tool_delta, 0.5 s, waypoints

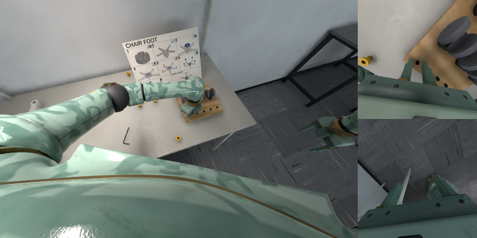R 589 527 168, 0 100 0, 5 0 -100, 84. L 63 569 326, 1 100 0, 66 0 75, 24. Base. Camera 618, 0 89 46, 100 0 0

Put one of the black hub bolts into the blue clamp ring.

R500500501500500500500 L500501505500500499476 B500500500
